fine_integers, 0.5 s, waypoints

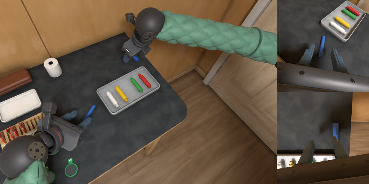R 719 -743 875, 28 -18 -94, -54 -84 0, 44. L 817 -451 869, -17 -75 -64, -98 22 0, 43. Camera 632 -263 1419, 4 -51 -86, -98 -20 8
71891,-74298,87518,28843,-8409,4962,4379,81737,-45136,86946,14818,-18499,6843,4305

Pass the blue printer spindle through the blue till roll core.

70625,-77847,86885,27678,-10788,4765,4379,81742,-45145,86967,14812,-18499,6838,4305
